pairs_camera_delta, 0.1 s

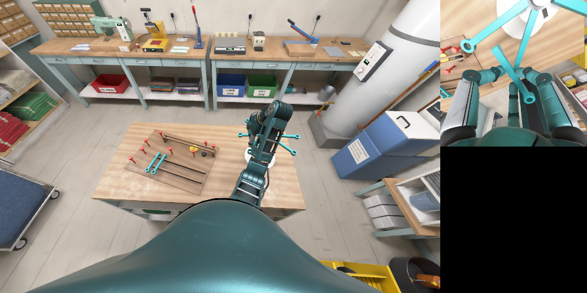R 164 -24 707, 0 60 80, 46 71 -54, 23, tips 0 -24 152, 11 6 154, -21 12 152. Base. Head 3 55. Camera 1631, 0 -58 -82

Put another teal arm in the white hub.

position x=+62 y=-4 z=-6 rotation rx=-1.0 ry=-0.3 rz=-0.4 grip=-15 thumb thumb_x=+0 thumb_y=+1 thumb_z=+0 index index_x=-10 index_y=-6 index_z=-5 middle middle_x=+1 middle_y=+0 middle_z=+0 | base forward=+0 left=+0 turn_left=+0.0 | head pan=+0.1 tilt=+0.0
